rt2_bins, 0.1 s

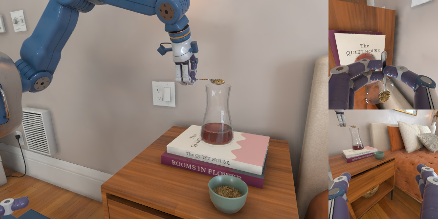R 539 -138 121, 65 74 -13, 75 -66 1, 126, tips 0 -75 146, 12 74 147, -12 74 147. L 615 411 254, 5 46 -89, 5 88 46, 0, tips 0 10 129, 12 -9 129, -12 -5 130. Camera 844 -239 361, -44 85 -28, 89 44 -4

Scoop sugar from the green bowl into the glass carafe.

0 128 128 128 128 128 128 0 128 128 128 128 128 128 128 128 128 128 129 129 139 135 127 255 128 128 128 128 128 128 128 128 128
